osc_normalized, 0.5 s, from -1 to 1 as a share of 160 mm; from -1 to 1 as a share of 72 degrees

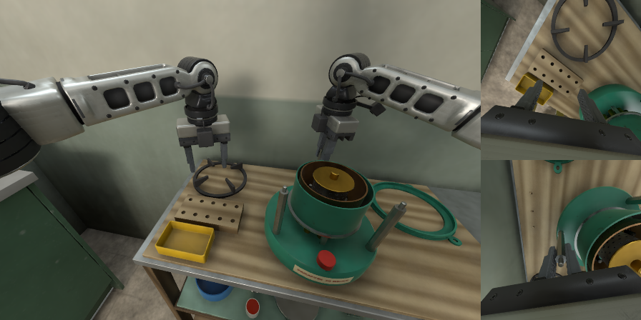R 495 -302 187, 0 0 -100, -100 7 0, 17. L 507 4 183, 0 0 -100, 7 -100 0, 68. Base. Camera 127 -14 459, 81 -14 -58, -17 -99 0

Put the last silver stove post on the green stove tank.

[0.002, -0.001, -0.001, -0.001, 0.000, -0.768, 0.83, 0.000, 0.000, 0.000, 0.000, 0.000, 0.000, -0.25, 0.000, 0.000, 0.000]
